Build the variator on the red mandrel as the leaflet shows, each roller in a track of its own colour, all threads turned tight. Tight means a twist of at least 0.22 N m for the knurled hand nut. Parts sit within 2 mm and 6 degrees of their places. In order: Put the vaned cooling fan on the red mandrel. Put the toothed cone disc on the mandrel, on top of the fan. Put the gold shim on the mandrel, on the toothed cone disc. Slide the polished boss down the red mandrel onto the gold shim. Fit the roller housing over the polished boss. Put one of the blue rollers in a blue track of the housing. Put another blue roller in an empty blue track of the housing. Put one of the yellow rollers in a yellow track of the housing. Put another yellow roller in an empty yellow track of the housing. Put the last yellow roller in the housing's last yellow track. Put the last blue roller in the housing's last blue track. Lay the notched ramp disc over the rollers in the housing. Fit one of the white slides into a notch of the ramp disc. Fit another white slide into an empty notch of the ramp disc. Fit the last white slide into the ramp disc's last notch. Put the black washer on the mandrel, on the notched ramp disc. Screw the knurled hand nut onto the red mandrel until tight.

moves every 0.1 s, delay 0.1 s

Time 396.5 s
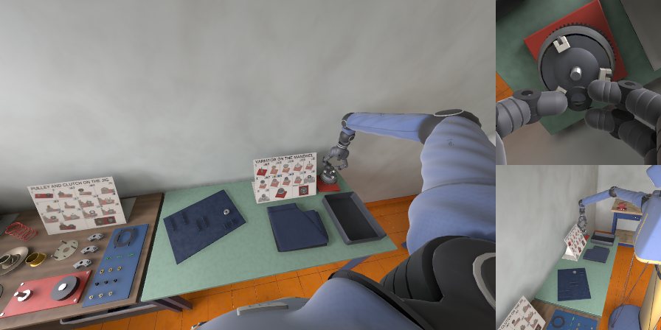C544 R641697452500600499410501544018t500478659i515518660m485517660e644562353

R499498499501500500500
R498499498
R497501491
R495503484
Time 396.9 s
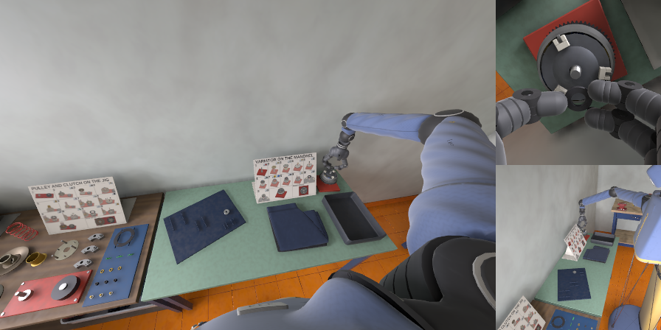C544 R641697453500600500410500544018t500478659i515518660m485517660e644562353

R497505485
R498507491
R498507497
R498506499
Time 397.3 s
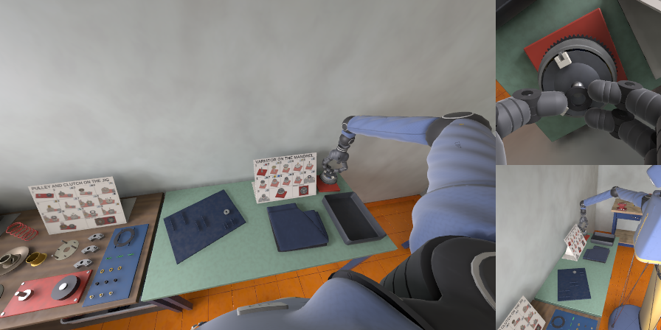C544 R640700448500600500410500544018t500478659i515518660m485517660e648562350

R498506499
R499506498t500505498
R500507498
R500507498
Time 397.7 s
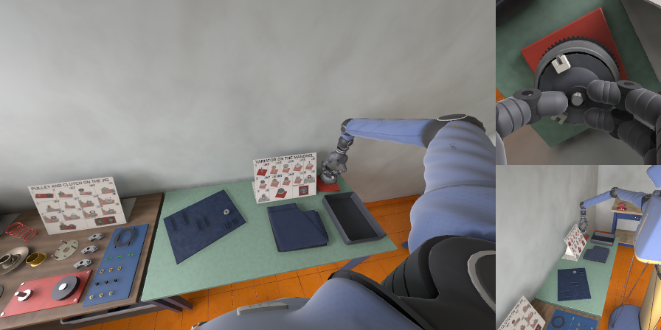C544 R640704448500600500410500544017t500478659i515517659m485517660e647564351

R499505498
hold
hold
Rt500502500i500498500m500499500
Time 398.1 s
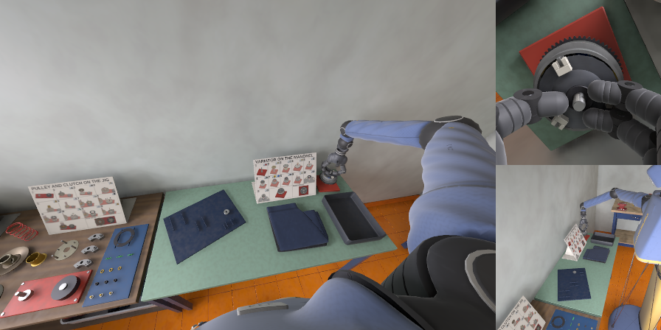C544 R640706448500600500410500544016t500479658i515518660m485515660e646566352

Rt500500501i500499500m500501500
Rt500498500i500502500m500502500
Rt500497500i500503500m500504500
Rt500497500i500504500
hold
